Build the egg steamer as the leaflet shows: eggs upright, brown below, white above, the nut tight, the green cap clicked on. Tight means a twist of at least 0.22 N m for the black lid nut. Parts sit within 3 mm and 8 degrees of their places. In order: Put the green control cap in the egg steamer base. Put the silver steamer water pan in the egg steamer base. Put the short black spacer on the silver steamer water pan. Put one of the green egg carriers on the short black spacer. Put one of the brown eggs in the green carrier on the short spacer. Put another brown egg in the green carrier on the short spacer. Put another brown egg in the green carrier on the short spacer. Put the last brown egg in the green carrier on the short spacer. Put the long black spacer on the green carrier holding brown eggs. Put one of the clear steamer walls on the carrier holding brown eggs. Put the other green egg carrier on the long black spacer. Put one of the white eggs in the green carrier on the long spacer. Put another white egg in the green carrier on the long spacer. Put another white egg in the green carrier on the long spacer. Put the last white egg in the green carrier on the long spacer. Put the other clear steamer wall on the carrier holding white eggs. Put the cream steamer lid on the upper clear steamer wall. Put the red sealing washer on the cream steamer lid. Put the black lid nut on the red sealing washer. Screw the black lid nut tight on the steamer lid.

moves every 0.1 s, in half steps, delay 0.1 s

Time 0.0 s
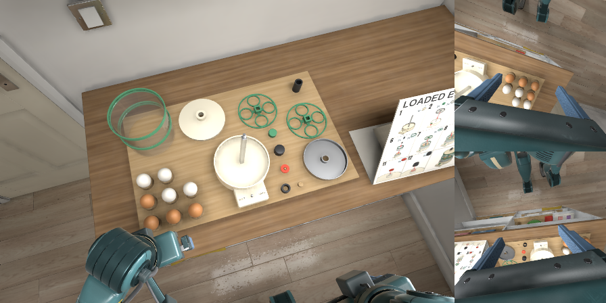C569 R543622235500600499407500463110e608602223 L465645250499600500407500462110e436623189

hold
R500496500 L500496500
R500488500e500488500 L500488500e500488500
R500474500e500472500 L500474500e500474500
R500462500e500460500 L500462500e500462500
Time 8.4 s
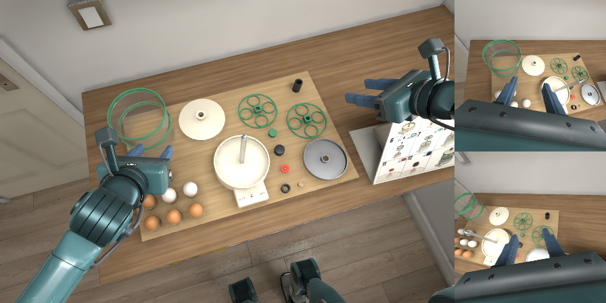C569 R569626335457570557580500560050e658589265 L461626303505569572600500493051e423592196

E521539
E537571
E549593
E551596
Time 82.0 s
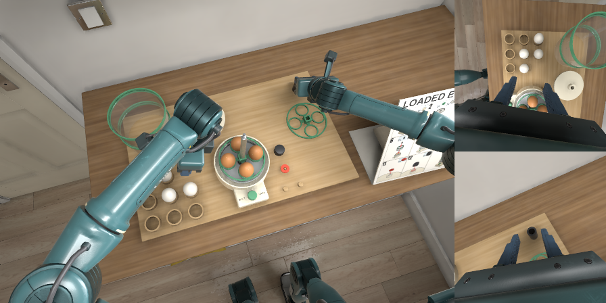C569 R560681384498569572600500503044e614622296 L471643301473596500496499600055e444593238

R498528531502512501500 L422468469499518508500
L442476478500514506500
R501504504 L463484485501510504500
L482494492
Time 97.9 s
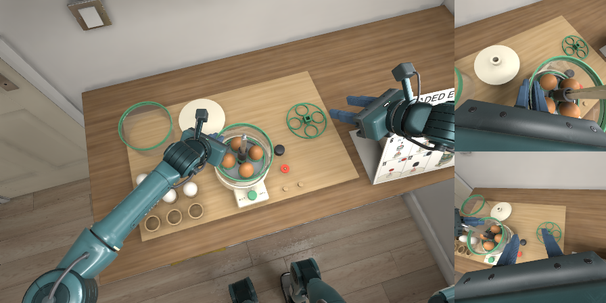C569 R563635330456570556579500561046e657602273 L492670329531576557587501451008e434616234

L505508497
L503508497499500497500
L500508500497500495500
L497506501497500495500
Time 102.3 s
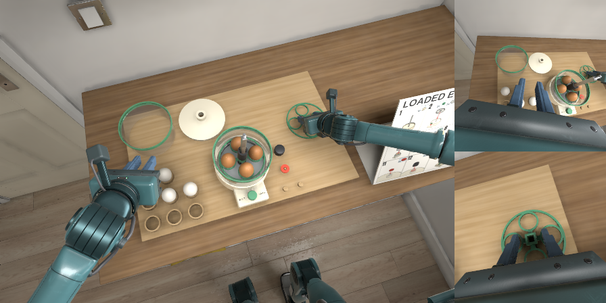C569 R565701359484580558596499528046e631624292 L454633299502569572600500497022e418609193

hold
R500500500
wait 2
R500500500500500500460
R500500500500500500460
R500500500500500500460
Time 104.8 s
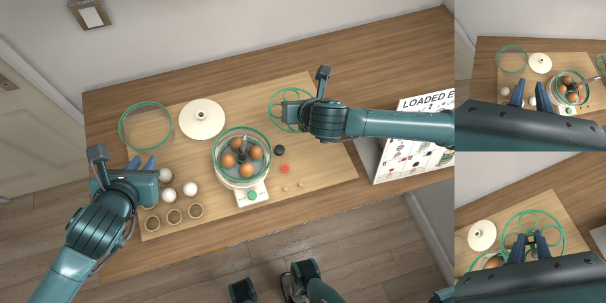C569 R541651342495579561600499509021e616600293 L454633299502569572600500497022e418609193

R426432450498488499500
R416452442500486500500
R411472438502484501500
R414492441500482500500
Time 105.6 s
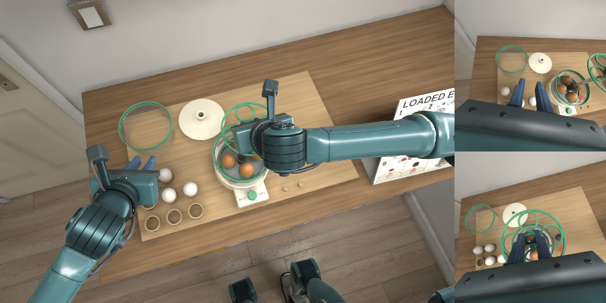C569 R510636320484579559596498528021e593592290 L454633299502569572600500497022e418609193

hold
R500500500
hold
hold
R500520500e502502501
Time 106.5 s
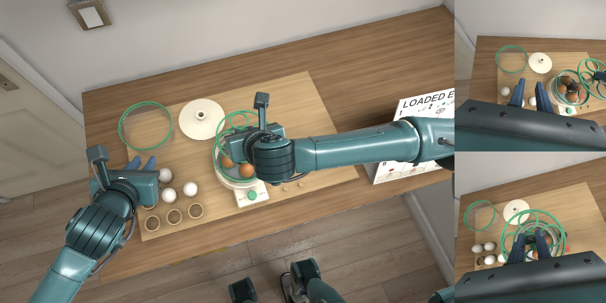C569 R508644318484579559596499528021e591594290 L454633299502569572600500497022e418609193

R500588500
R500580500
R500562500
R500540500
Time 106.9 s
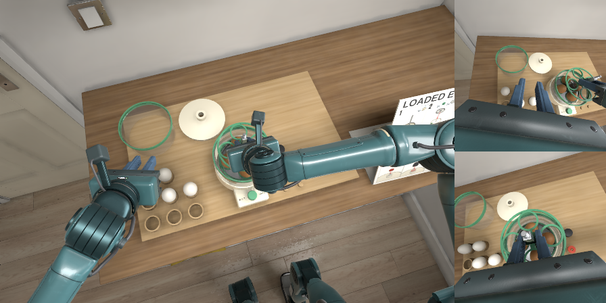C569 R508660318484579559596499528021e590602293 L454633299502569572600500497022e418609193

R500526500
hold
hold
R500502500
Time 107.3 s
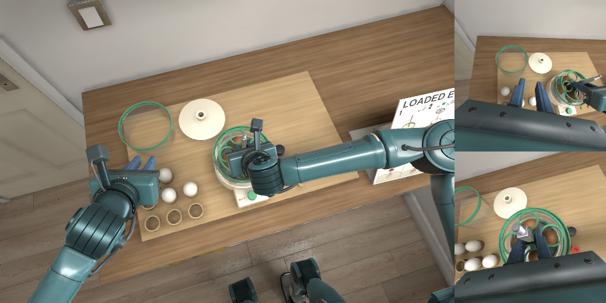C569 R508666318484579559596499528021e589606293 L454633299502569572600500497022e418609193

hold
hold
R500502500500500500523
hold
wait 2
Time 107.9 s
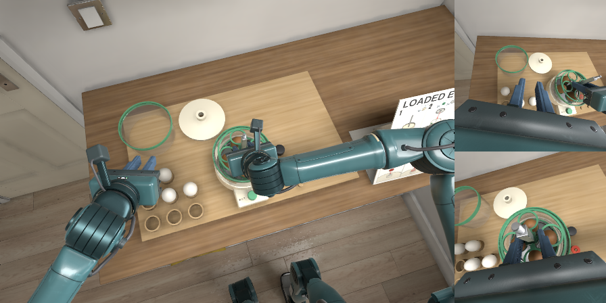C569 R508667318484579559596499528035e589606293 L454633299502569572600500497022e418609193

hold
hold
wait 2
R504478487 L504512499497510501533
R511454472e515466494 L510526501493518502500
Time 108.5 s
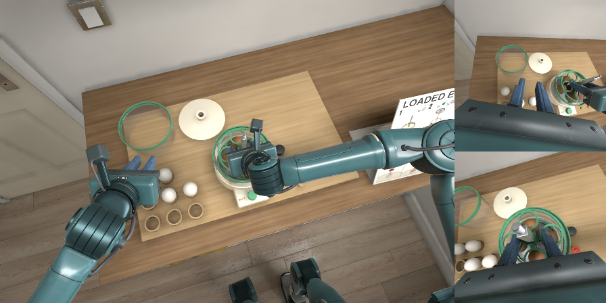C569 R508666318484579559596499528044e589606293 L454633299502569572600501497022e418609193

R525428462500496500500e530450491 L515540499489526501500
R540420463502494501500 L517546499485532501500
R561424481504490501500 L520550498484536503500
R581438504506486502500 L520550498485536506500e502502520
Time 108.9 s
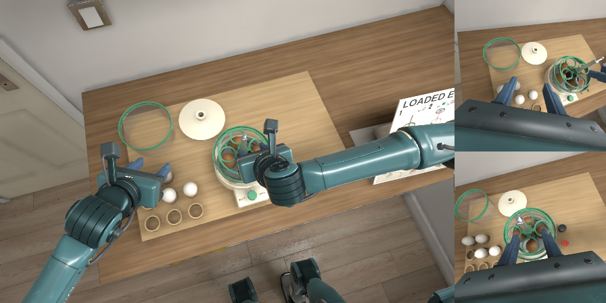C569 R514651311481579559595499531044e595597292 L457642299515575564597501476055e418611195

R592454527506482502500 L517550499485536506500e503498522
R595468538506480502500 L517550499485536506500
R595476545505480504500 L516552497487536506500
R595478545505482504500 L516550497487536508500
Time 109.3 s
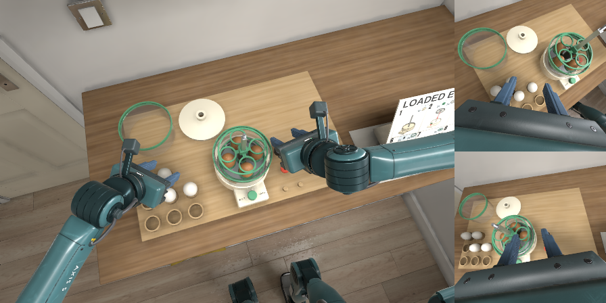C569 R533642316472576559590500544044e620595290 L461653299527582550587501451055e419611200

R595478543508482503500e618524456 L516548497488534511500
R593476542508480503500e608526448 L515550499488534511500
R586478540505482504500e591528448 L513550498488536511500
R573482535505486504500 L511550498490536511500
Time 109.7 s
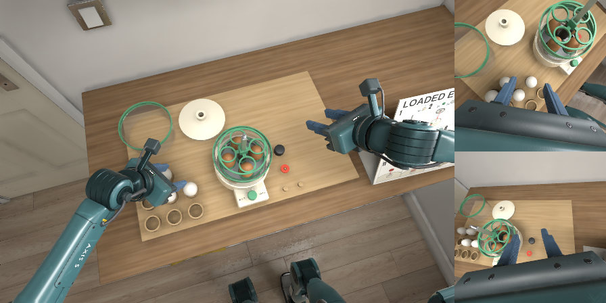C569 R553638325461572558583500556044e645600281 L464663298532589534572501431055e420613207

R552486526503490503500 L511550498492536512500
R535492516502492501500 L511550498492534512500
R516496508 L511550498492534512500
L511548499494534513500
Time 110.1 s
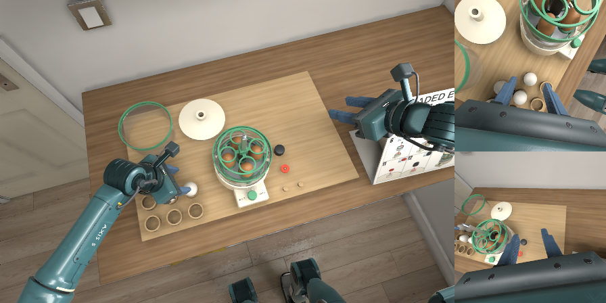C569 R563635330456570556579500562044e656605274 L467674298531593520552501414055e423615215

L511544499494532513500
R500500500 L509538499496528511500
L506528500497520509500
L504518499498514506500
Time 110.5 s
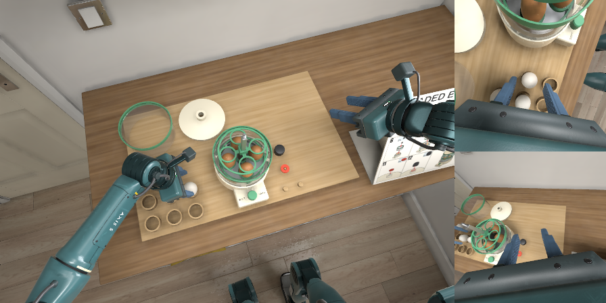C569 R563635330456570556579500562044e657605274 L469683298526596510531501405055e426617222

L502508501
hold
hold
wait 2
L500518500
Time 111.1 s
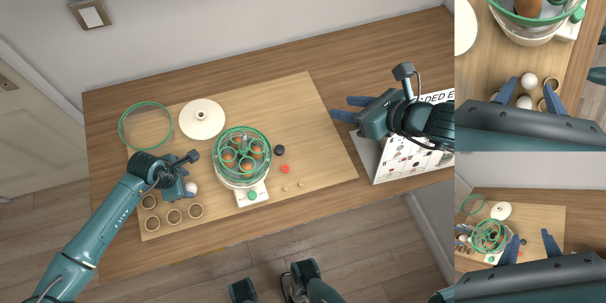C569 R563635330456570556579500562044e657605274 L469684298525597508527501404055e427618224

L498538499e503508505
L499550497499500502500
L501548498
L503540499
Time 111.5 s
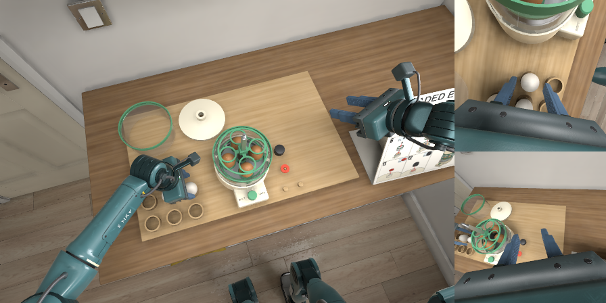C569 R563635330456570556579500562044e657605274 L469691298524597508528501404055e427619225

L500526500
L500514500
L500504500
hold
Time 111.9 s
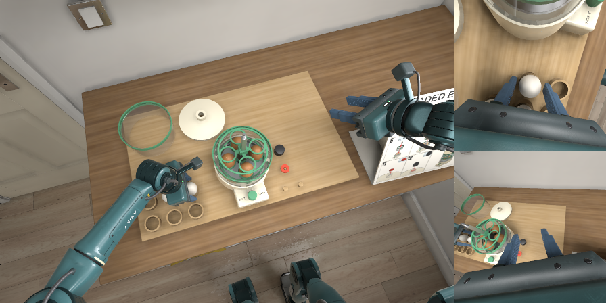C569 R563635330456570556579500562044e657605274 L469697298524597508527501404055e428622226

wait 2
L500500500500500500496
hold
L500500500500500500496
L500500500500500500496
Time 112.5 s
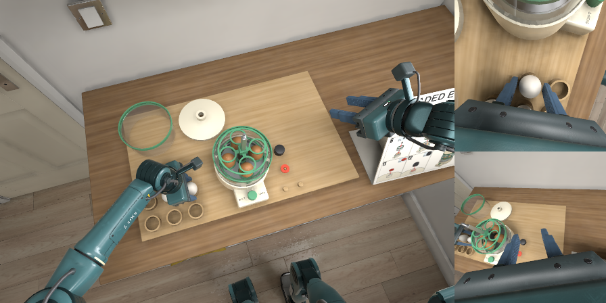C569 R563635330456570556579500562044e657605274 L469697298524597508527501404051e428622226

hold
L500500500500500500496
hold
L500500500500500500496
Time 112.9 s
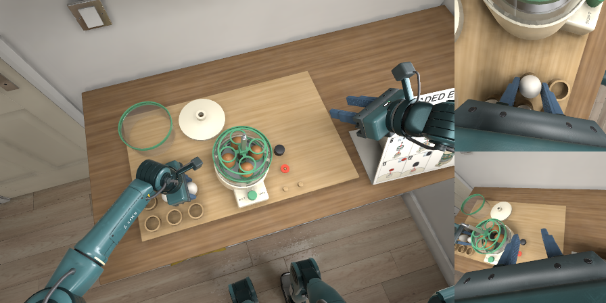C569 R563635330456570556579500562044e657605274 L469697298524597508527501404043e428622226

hold
L500500500500500500496
hold
L500500500500500500505
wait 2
L500472500
L500442500500502500500
L500412500500510500500
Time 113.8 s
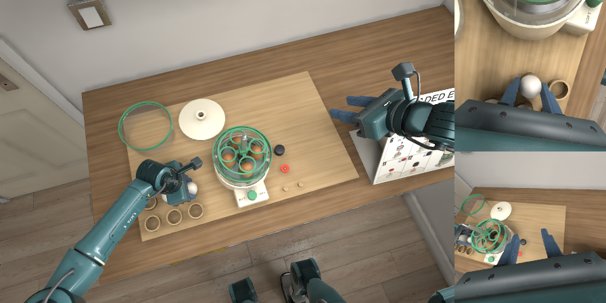C569 R563635330456570556579500562044e657605274 L469695298524597508527501404042e428621226

L501398498500518500500
L501390498498528499500
L504394501498534499500e511456510
L517404512498538499500
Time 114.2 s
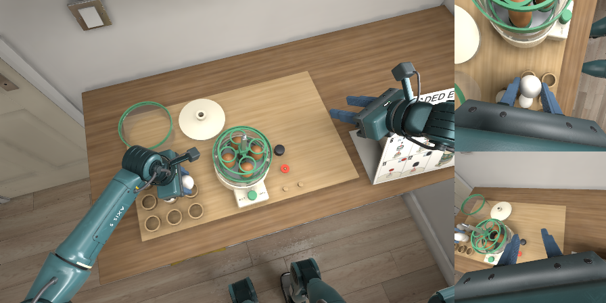C569 R563635330456570556579500562044e657605274 L469675297525597505516501401042e427614224

L533418526500538500500
L554440541500538500500
L568460555498536499500
L578478564498534499500
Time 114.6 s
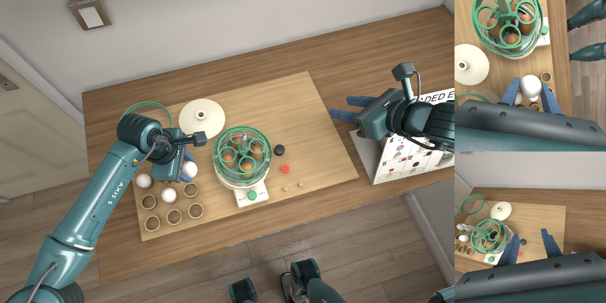C569 R563635330456570556579500562044e657605274 L476657302525597497488500401042e434607233

L584490571500532500500
L584496571500532500500
L582498570500532500500
L572508562502530501500
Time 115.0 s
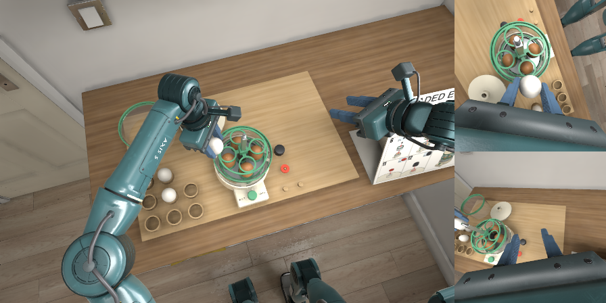C569 R563635330456570556579500562044e657605274 L493654316524596489464498407042e454607251

L559518550502528501500
L536524531500520500500
L514526513500512500500
L501518504502506501500
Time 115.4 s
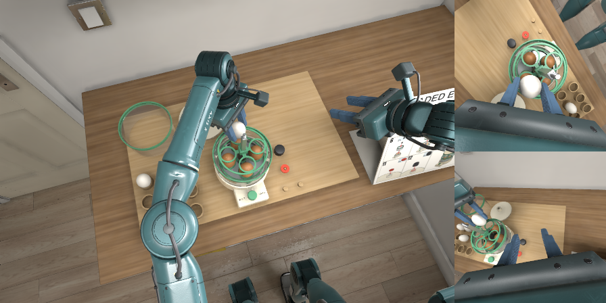C569 R563635330456570556579500562044e657605274 L506657326522596484446498416042e477610261

hold
hold
hold
hold
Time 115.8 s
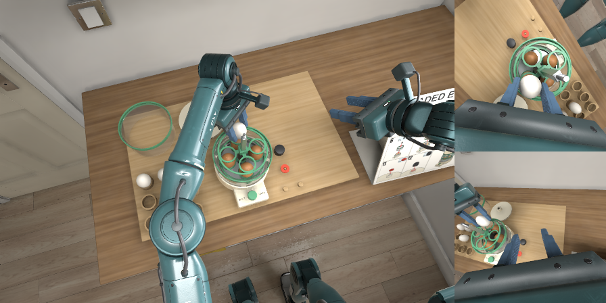C569 R563635330456570556579500562044e657605274 L506659327521597484444499417042e478612262

hold
L500518500
L501536503
L501538503
L500524500
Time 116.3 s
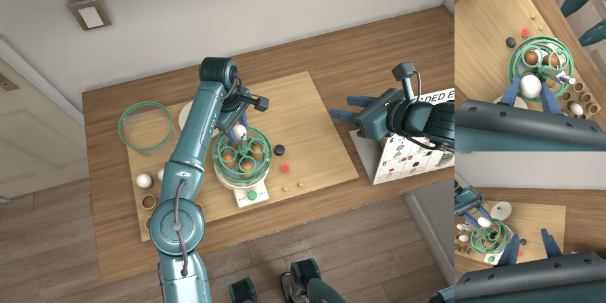C569 R563635330456570556579500562044e657605274 L506663327521596484444498417042e478614262

hold
hold
L501500503
hold
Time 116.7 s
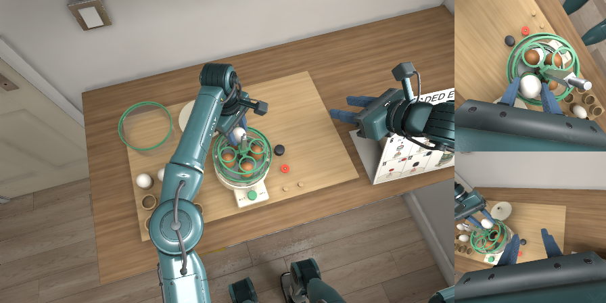C569 R563635330456570556579500562044e657605274 L506666327521596484444499417042e477615262

hold
hold
L499502502500500500514
hold
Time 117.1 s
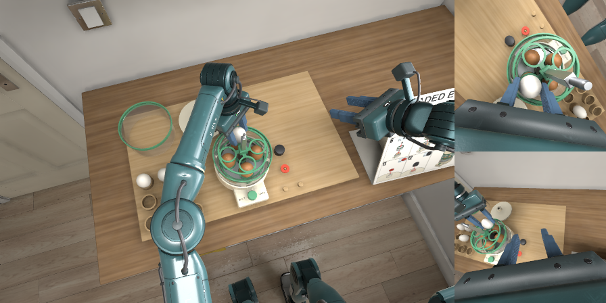C569 R563635330456570556579500562044e657605274 L506666327521596484444498417042e477615262

hold
L500500500
hold
hold
hold
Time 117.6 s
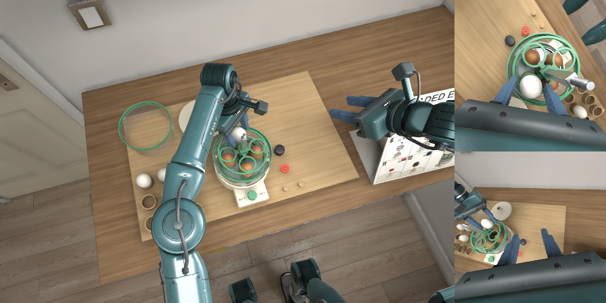C569 R563635330456570556579500562044e657605274 L506666327521596484444498417056e478615262

L500472500
L494448498
L472452490500498500500
L443476481500494500500
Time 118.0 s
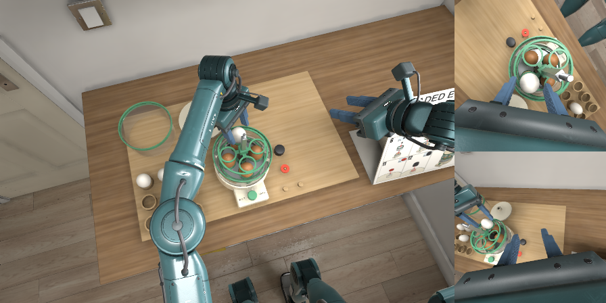C569 R563635330456570556579500562044e657605274 L505660327521597484444499417056e478613262

L420510475501492498500
L410536472501492498500e408506465
L407552469500492500500
L407552469500492500500
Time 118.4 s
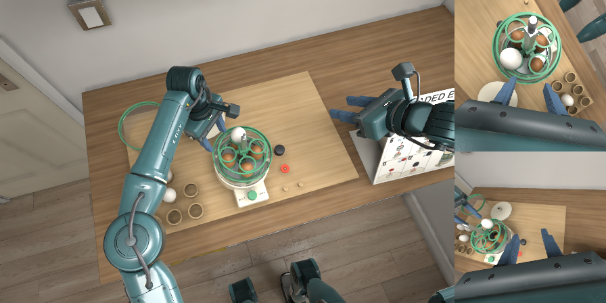C569 R563635330456570556579500562044e657605274 L486664321522597486449499414056e457612254

L407552469500492500500
L407550471500492500500
L407550471500492500500
L408550471500492500500
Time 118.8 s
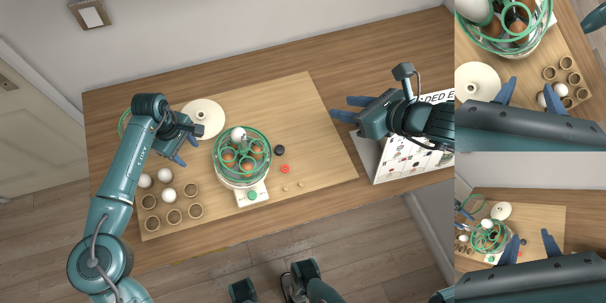C569 R563635330456570556579500562044e657605274 L469674315523597488454500411056e447616248

L417546472502492501500
L428540476502494501500
L447528482500496500500
L465518490
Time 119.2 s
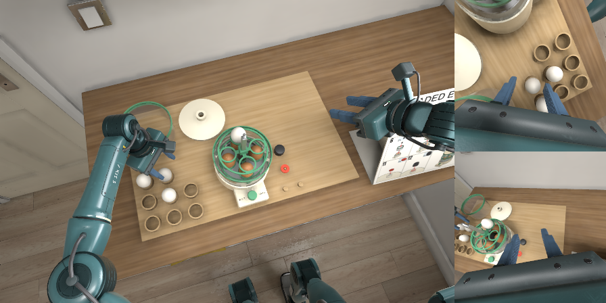C569 R563635330456570556579500562044e657605274 L452683310524597490458500409056e438621240

L484508497499498502500
L494504498
hold
hold
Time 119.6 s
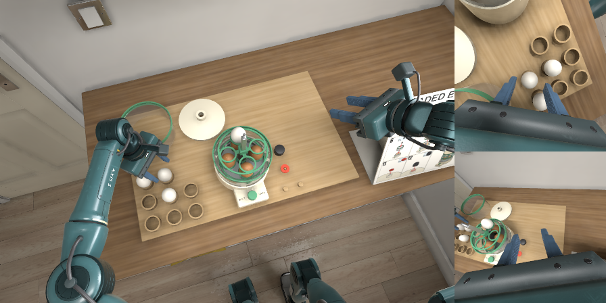C569 R563635330456570556579500562044e657605274 L449685309523597490460500409056e437622239

hold
L503518499
L503536497
L503550497
L500548500
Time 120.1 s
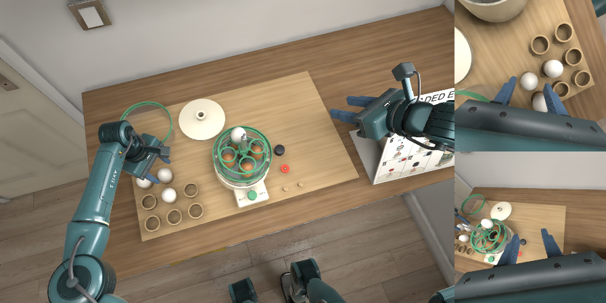C569 R563635330456570556579500562044e657605274 L449688308523597489460500409056e437624239

L500540500
L500526500
L500512500
hold
